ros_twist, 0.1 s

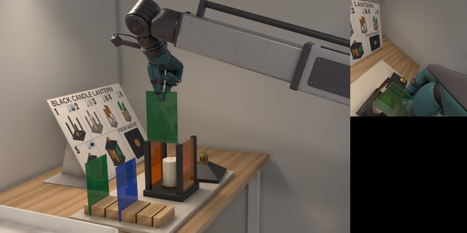R 757 78 1075, 0 0 -100, 18 -98 0, 0, tips 15 42 121, 23 53 121, 6 53 122, -8 29 64, -17 31 56. Camera 39 1018 1256, 57 -80 -20, -81 -58 -2

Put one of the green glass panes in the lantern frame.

twist: {linear: {x: -0.002, y: 0.003, z: -0.020}, angular: {x: 0.00, y: 0.00, z: 0.00}}
gripper: {position: 0.000}
thumb: {thumb_x: 0.000, thumb_y: 0.000, thumb_z: 0.000}
index: {index_x: 0.000, index_y: 0.000, index_z: 0.000}
middle: {middle_x: 0.000, middle_y: 0.000, middle_z: 0.000}
ring: {ring_x: 0.000, ring_y: 0.000, ring_z: 0.000}
little: {little_x: 0.000, little_y: 0.000, little_z: 0.000}
